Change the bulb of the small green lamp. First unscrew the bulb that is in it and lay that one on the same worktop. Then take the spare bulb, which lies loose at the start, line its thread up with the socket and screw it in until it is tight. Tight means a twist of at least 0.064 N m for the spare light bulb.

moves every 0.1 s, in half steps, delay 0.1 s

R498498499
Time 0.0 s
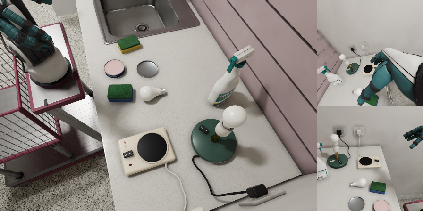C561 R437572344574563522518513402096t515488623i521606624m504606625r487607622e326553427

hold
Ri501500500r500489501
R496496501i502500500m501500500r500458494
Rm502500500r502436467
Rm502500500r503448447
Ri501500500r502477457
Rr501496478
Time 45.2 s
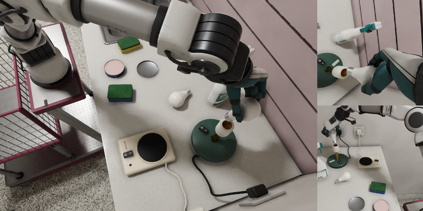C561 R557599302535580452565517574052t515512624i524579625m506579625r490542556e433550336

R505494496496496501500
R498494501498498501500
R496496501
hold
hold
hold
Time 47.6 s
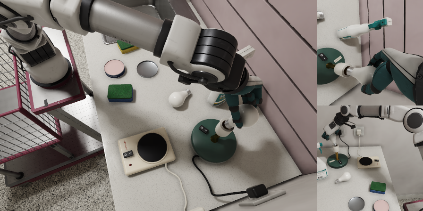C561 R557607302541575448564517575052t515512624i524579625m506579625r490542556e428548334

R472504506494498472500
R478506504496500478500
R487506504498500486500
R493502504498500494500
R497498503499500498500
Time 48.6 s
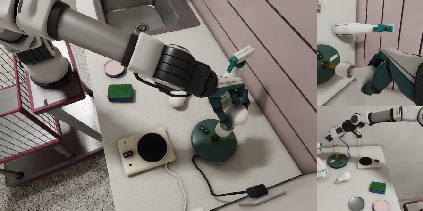C561 R552609303551564443570507571052t515511624i524578625m506578625r490542556e419544334

R499498504500522500500t501510500i499497500m500496500
R499496502498514501500t501503500i500499500m500499500
Rt501499500i500501500m500501500
R498496499500500500500t500497500i500503500m500503500
R498494501502498501500t500495500i500505500m500505500
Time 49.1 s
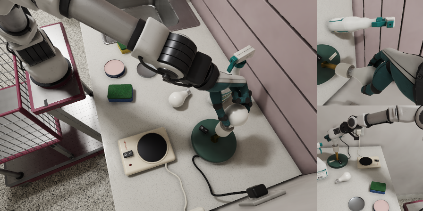C561 R552609303544564437578508562055t515509624i524579625m506579625r490542556e422541342

R498492499510494508500t500494500i500508500m500508500r500499504
R497490497518490514500t500498500r500498506
R496488493526486518500r500498507
R497488497531484521500r500499505
R498490494532484524500t500501500r500500504
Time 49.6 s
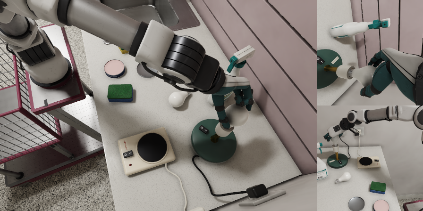C561 R552608303541577451572506570067t515505624i524587625m506587625r490540563e425547334

R501492496530484525500
R501494496528484526500
R499494496528484526500
R499494496526486526500
R499496498521488523500t500505500i500494500m501495500
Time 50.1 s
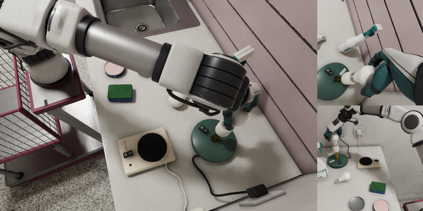C561 R552607303526594480560501580067t515506624i524587625m506588625r490540566e439562325

R499498502512492513500t500510500
Rt500504500i500494500m500495500
R496494501500498500500t500499500i500495500m500495500
Rm500495500
Rt501504500i500499500m500499500
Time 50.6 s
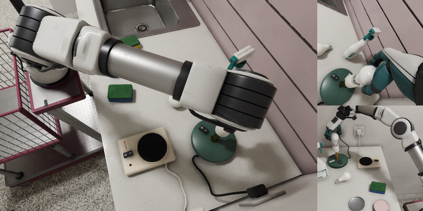C561 R553608303519597488555500583056t515509625i524580625m506581625r490540566e445568324

Rt501510500i500497500m500499500r500500498
R496496501500502500500t501513499i499496500m500497499r500500497
R496496501500514500500t500510499i499495500
R497496503500532500500t500511499i499493499m500494499r500500497
R497496503500558500500r500500497
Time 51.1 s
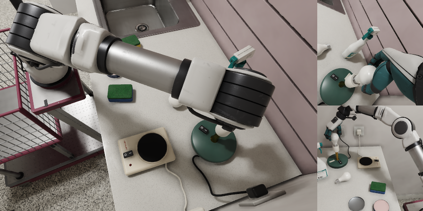C561 R552608303517598486564500577053t515512624i524580625m506580625r490540563e442564326

R499496504500580500500m500495499
R499498504498590501500r500500497
R499498504498592501500t502511499
R499498502498592501500r500501497
R501498502498594499500
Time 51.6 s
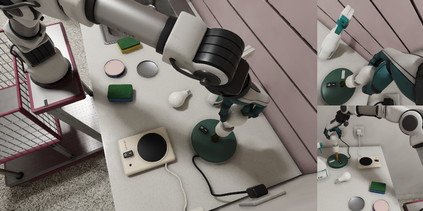C561 R552608303501598479600501508052t514512624i524580625m506580625r490541558e437547347

R501498502498594499500
R501498502498592501500t502510499r500501499
R501496502498594501500
R500496500498594501500
R500496500498594501500
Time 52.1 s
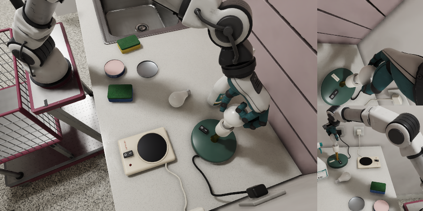C561 R552608302485598485571501430053t515512624i524580625m506579625r490542557e452551369

R500496500497590503500
R499496502497570503500
R499496502499548502500t500508500i500496500m500497500r500501499
R499496502500524500500t501503500i500499500m500499500r500501500
Rt501499500i500501500m500501500r500499500
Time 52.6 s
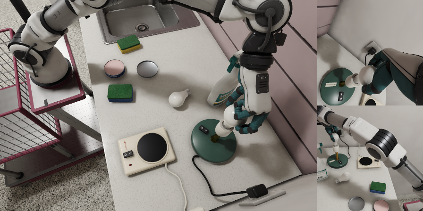C561 R553608302479598495524500403053t514511624i524580625m506580625r490543556e467566371

R497496505t501497500i500503500m500503500r500499501
R497496505501494502500t501495500i500505500m500505500
R497496503501478502500i500506500m500506500r500499504
R497496503500458500500r500499505
R495496504499430498500t500499500i500502500m500502500r500498506
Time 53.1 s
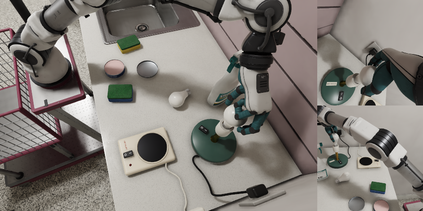C561 R553608303479597492538501408065t515506624i524587625m506586625r490541560e463561372

R493496504499406498500r500499505
R493494504499398498500r500500504
R495496504502394499500t500501500
R495498504502394499500
R492496500501392498500r500500501e436496381
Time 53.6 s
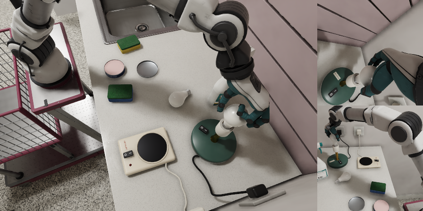C561 R553609303492597478597502474065t515507624i524587625m506587625r490541565e442546358

R492494502501394498500e455520373
R493492498503392497500
R493492498503392497500
R493492496503398497500
R493494496504416499500
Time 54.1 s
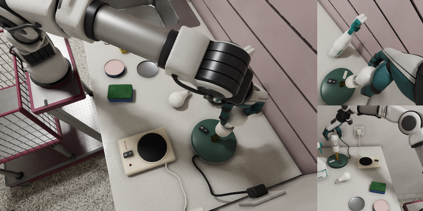C561 R553608303515597482576501565065t515507624i524587625m506587625r490540566e439558329

R493498498502444499500t500505500i500494500m500495500
R494498500502468499500
Rt500505500i500494500m500495500
Rt500499500i500495500m500495500
R498496501t500502500i500499500m500499500
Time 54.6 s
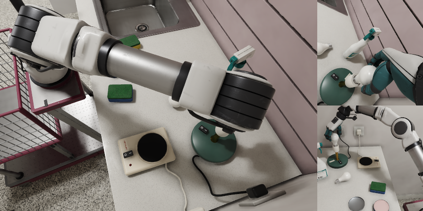C561 R552608303519597488555500583056t515510624i524581625m506581625r490540566e444567324

R498496501500514500500t500507500i500498500m500498500r500500498
R498496501500534500500t500512499i499497500m500498499r500500497
R497494505500560500500t501510499i499496500m500497499
R500496506500580500500t501510499i499493499m500495499r500500497
R500496506500588500500t501510499r500500497
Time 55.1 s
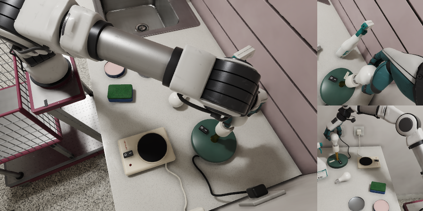C561 R553608303512598482583500555053t514512624i523580625m506580625r490541563e437556331

R499496504498594501500t502511499i500494500
R499496504498592501500i500495500r500500497
R499496504498592501500
R501496504498592501500
R501496504498590501500r500501497
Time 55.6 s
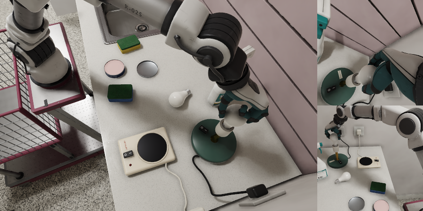C561 R552609302493598480596501473053t515512624i524580625m506580625r490541559e442546357

R501496502498592501500
R501496502498594501500
R501496502496596501500r500501499
R501496502496590501500
R501496502499570502500
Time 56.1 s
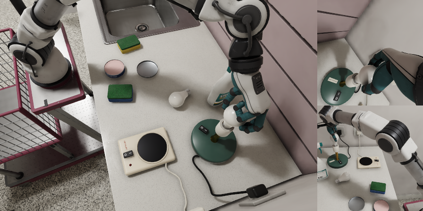C561 R552609302480598491544500410053t515512624i524580625m506580625r490542556e461559372

R501496502499546502500t501508500i499496500m500497500r500501500
R499496502498524501500t501503500i500499500m500499500r499500500
Rt501499500i500501500m500501500r500499500
R499496504t501497500i500503500m500503500r500499500
R499496504501496502500t501495500i500505500m500505500
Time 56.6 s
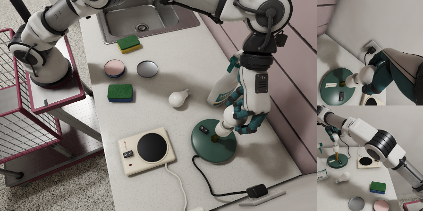C561 R553609303479598494524500403056t515511624i524582625m506582625r490542556e467566371

R497496505501480502500t501495500i500506500m500506500r500499504
R495496504500458500500t500497500i500504500r500499505
R494494502501430498500t500499500i500501500m500502500r500500507
R495496504502408499500r500499506
R493494504500394500500
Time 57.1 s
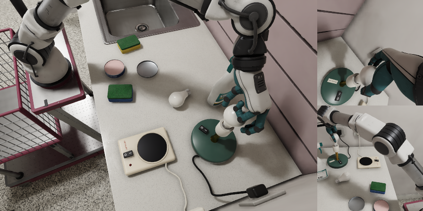C561 R553609303483597484574501432066t515506624i524587626m506587625r490540564e455553370

R493496506499394498500r500499503
R494496502501396498500
R494496500501394498500
R494494500501394498500e456522371
R492494500503392497500
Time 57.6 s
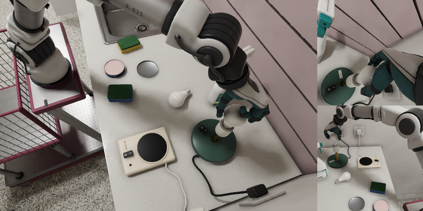C561 R553609303502597477599502513066t515506624i524587626m506587625r490540566e437547346

R493492496504394499500
R493492498504398499500
R493496496504418499500
R493498496504440499500t500505500i500496500m500495500
R496498499502468499500
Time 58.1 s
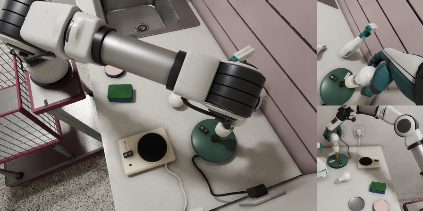C561 R553608303518597486560500580064t515507624i524586626m506586625r490540566e443565325

R496496501500488500500t500505500i500496500m500495500
Rt499500500i500495500m500495500
R496496501t500499500i500495500m500495500
Rt500503500i500499500m500499500
Rt500508500i500499500m500499500r500501498
R496496499500502500500t500511499i499497499m500497499r500500497
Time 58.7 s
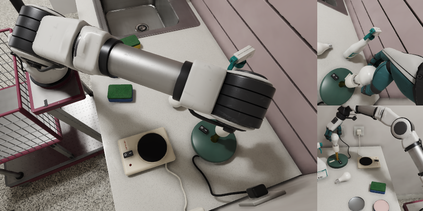C561 R552608303519597487555500583055t515510624i524580626m506580625r490540566e444567324

R496496501500514500500
R497496503500532500500t500510499i499494499m500494499r500500497
R499496502500558500500r500500497
R499496504500580500500i500494500
R499496504500592500500t501510499r500501497
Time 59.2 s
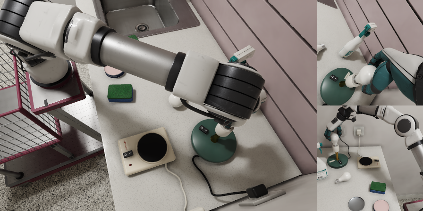C561 R552609303513598483579500562053t515512624i523580625m506579625r490540561e437555332

R501498504500592500500
R501498504498594501500
R499498502498592501500t502511499r500501497
R499498502498592501500
R501498502498590501500
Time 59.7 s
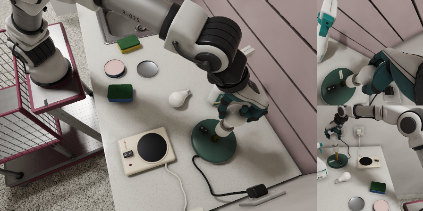C561 R552609303495598479598501482052t515512624i524580625m506580625r490542558e442546357

R501496502498592501500r500501499
R500496500496592501500
R500498500497594503500
R501496502499590502500
R501496502499570502500
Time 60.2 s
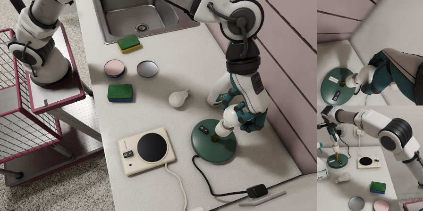C561 R552609302481598490552501414052t516512624i524580625m506579625r490543556e461558372

R499496502499548502500t500508500i499496500m500496500
R497496503499524502500t501503500i500499500m500499500
Rt501499500i500501500m500501500
Rt501497500i500503500m500503500
R499498504500496500500t501495500i500505500m500504500
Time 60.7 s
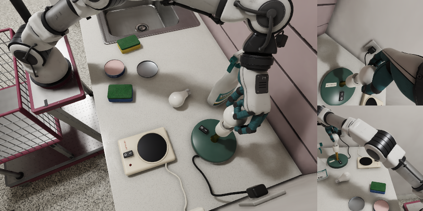C561 R552609303478597495524500403055t515511624i524581626m506581626r490543556e467566371

R499498504500480500500t500495500i500506500m500506500r500498504
R497496503500458500500t499497500i500504500r500497506
R494494502500430500500r500497507
R493496504500406500500r500499506
R493496504501396498500
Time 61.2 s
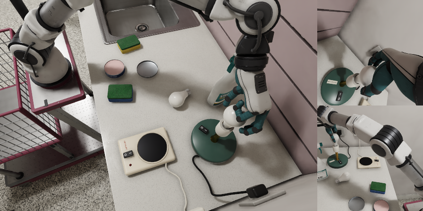C561 R553609303481597487559501419066t515506624i524587626m506587626r490540563e455553371

R493496504501394498500t500501500
R494496502501392498500m500499500r500501501
R494494502501394498500
R494494500501394498500r500500501e456522371
R493494498501394498500
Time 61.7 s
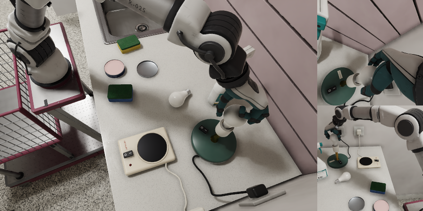C561 R553609303499597477600501503065t515507624i524587626m506587626r490540566e437547346

R493492496504394499500
R493492498504396499500
R493496496504416499500
R493498498504442499500t500505500i500496500m500495500
R494496500502468499500
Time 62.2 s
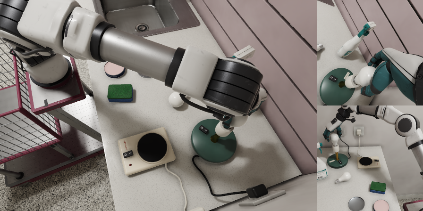C561 R553609303517597485563500578065t515507624i524587626m506586626r490540566e443565325

Rt500505500i500496500m500495500
Rt500499500i500496500m500495500
R496498501i500495500
R498498501500514500500t500501500i500500499m500499500
R498496501500532500500t500506500i500499500m500498499r500500499
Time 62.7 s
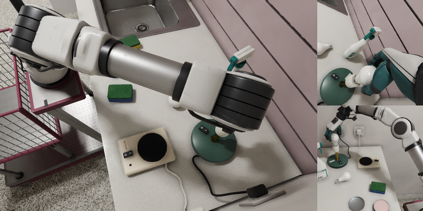C561 R553609303519597488557500583056t515509624i524580626m506580626r490540566e443566325

R497494503500558500500t500511500i499498500m500496499r500500497
R499496504500580500500t500511499i499496500
R500496506500590500500t500511499i499495500m500494499r500500497
R499496504498594501500t501511499r500500497
R501496504498594501500t502511499m500494499
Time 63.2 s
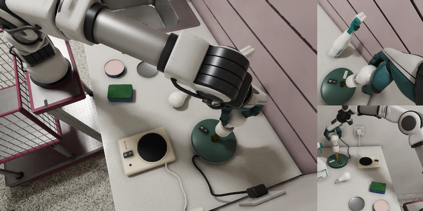C561 R552609303506598480595501532053t514512624i523580625m506579625r490540563e437549341

R501496504498592499500r500500497
R501496504498592499500r500501497
R501496502498592501500
R501496502498592501500r500501497
R501496502498594501500
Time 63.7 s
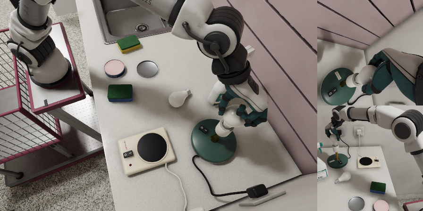C561 R552609302489598482587501450053t515512624i523580626m506579625r490541558e448548366

R501496502498594501500
R501496502496590501500t500510499i500495499r500501499
R501496502497572503500
R501494502499548502500t500508499i500496499m500495499
R499494502500524500500t501503500i500499500m500498500
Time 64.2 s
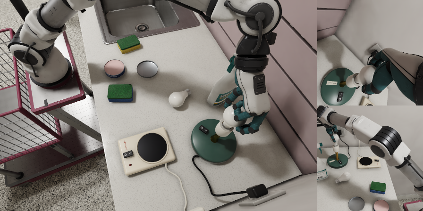C561 R553609302479597494530500405053t515512624i524580625m506579625r490542556e466565372

Rt501499500i500502500m500501500r500499500
R498494507t501497500i500504501m500503500
R499496504501496502500t501495500i500505500m500505499
R497498505501480502500i500505500m500506499r500499505
R497498503500458500500i500503500m500505500r500499506
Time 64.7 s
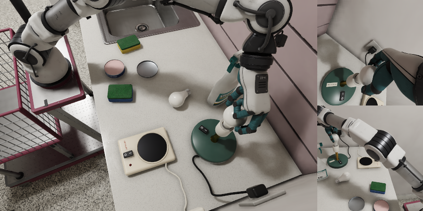C561 R553609303478597495526501404061t515508624i524585626m506584625r490541556e466565372

R495494504499430498500t500499500i500501500m500502500r500500507
R495496504499408498500r500500505
R493496504500396500500r500500504
R492496502502392499500e415448416
R494496502501394498500
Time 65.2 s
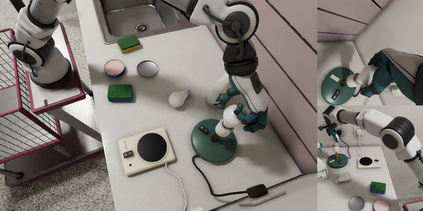C561 R553610303487597481585501447065t515506624i524587626m506587625r490540565e446547363

R492494500501394498500
R492494502501394498500
R493492498501392498500
R493492496503392497500
R493494496504396499500
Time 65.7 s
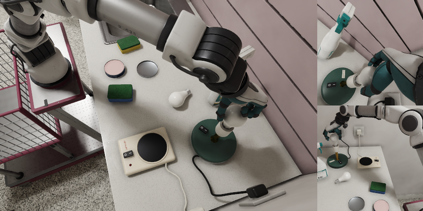C561 R553609304510597479587501550066t515506624i524587626m506587625r490540566e437553334

R493496496504418499500
R495498497504442499500t500506500i500496500m501495500
R494496500502468499500
R496498499i500496500m500495500
Rt499500500i500495500m500495500
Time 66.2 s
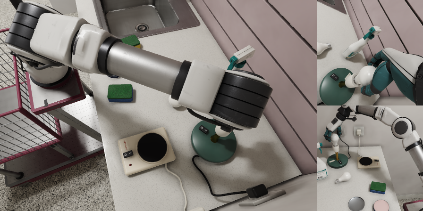C561 R552609303519597487555500583058t516510624i524583626m507583625r490540566e444567324

Ri500495500
R496496501t500504500i500499500m500499500
Rt500510500i500499500m500498500r500500497
R496496501500502500500t501512499i500498499m500498499
R496496501500514500500t501512499i499495499m500495499r500500497
R499496502500532500500r500500497
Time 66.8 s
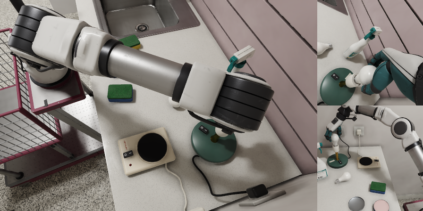C561 R552609303518597487557500582053t515512624i524581625m506580625r490540563e443566325

R499494504500558500500
R499496504500580500500r500500497
R500496506500590500500r500501497
R500496506498592501500
R501496504498592501500r500501497
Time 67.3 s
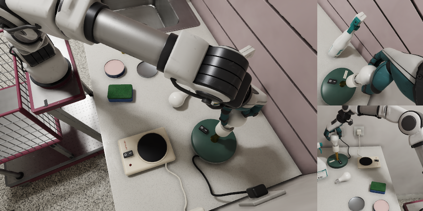C561 R552610303506598479595501532053t515512624i523580625m506580625r490541559e437549342

R501496502498592499500
R501496502498594499500
R501496502498592501500i500495500r500501499
R501496502498594501500
R501496502498594501500
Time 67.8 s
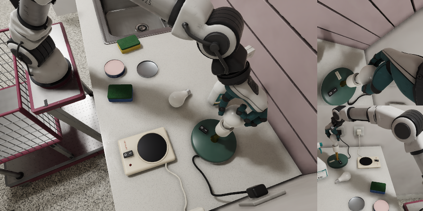C561 R552610303488598482587501450053t515512624i524581625m506580625r490542556e449549366

R500496500496592501500
R500496500496590501500
R500496500498570501500
R501496502499548502500t501508500i500496500
R499496502499524502500t501503500i500499500m500499500
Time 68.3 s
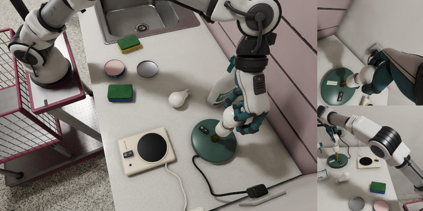C561 R552610302479598494530500405053t515512624i524580625m506580625r490543556e466565372

Rt501499500i500501500m500501500
R497496505t501497500i500504500m500503500
R497496505500496500500t501495500i500505500m500505500
R497496503500480500500t500495500i500506500m500506500r500498504
R497496503500458500500t500497500i500503500m500504500r500499505
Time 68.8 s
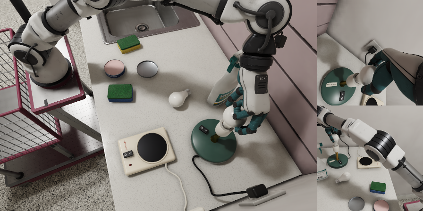C561 R553610303478597493530500405063t515508624i524586625m506586625r490542557e466564372

R497494503500430500500r500499505e436430493
R495496504500406500500r500499506
R492496502501396498500
R493498504501394498500m500499500r500499504
R492494502501396498500
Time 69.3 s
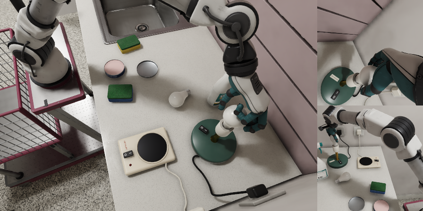C561 R553610303487597481585501447066t515506624i524587625m506587625r490540565e446547363

R494494500501392498500
R494494500502394499500
R493494498502394499500
R493492498503394497500
R493494496503398497500
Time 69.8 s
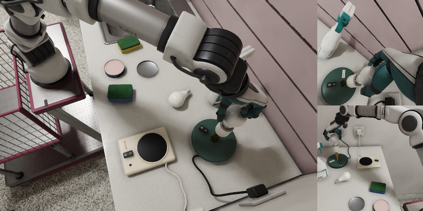C561 R553610303508597478591502541066t515506624i524587625m506587625r490540566e437554334

R493496496504416499500
R493496498504440499500t500505500i500495500m500495500
R493496498502468499500
R496496499501488502500t500505500i500495500m500495500
Rt500504500i500495500m500495500
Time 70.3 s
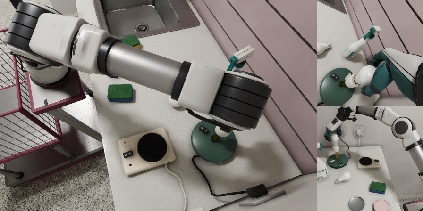C561 R552609303519597487556500583058t515510624i524583625m506582625r490540566e444567324

R496498501500502500500t500501500i500499500m500499500
R496496501500514500500t500506500i500498500m500498500r500501499
R497496503500532500500t500510499i499497500m500497499r500500497
R499496502500560500500m500496499
R499496504500580500500t501511499i499495499m500495499r500500497
